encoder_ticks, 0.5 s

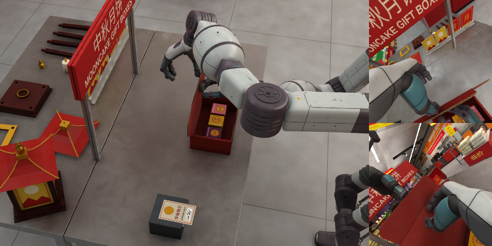R joints 34 15 -38 117 -45 -67 141, 732 -44 1011, 90 41 -17, 41 -91 0, 23, tips 22 36 153, 30 77 153, 6 81 154. L joints 116 20 -95 83 75 -77 64, 809 -46 1083, -25 1 -97, -97 1 25, 75, tips 21 -12 153, 30 -107 154, 6 -107 155. Torso joints 498. Base. Camera 538 1250 2246, 14 -66 -74, -98 -21 0
2440,2224,1616,3380,1539,1281,3649,23,22,36,153,30,77,153,6,81,154,3367,2281,964,2987,2900,1171,2775,75,21,-12,153,30,-107,154,6,-107,155,498,0,0,2048

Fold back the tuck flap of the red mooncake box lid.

2440,2222,1616,3375,1538,1282,3651,26,22,36,153,30,84,155,6,80,155,3360,2306,952,3061,2888,1172,2829,83,21,-4,153,30,-107,154,6,-107,155,499,0,0,2048
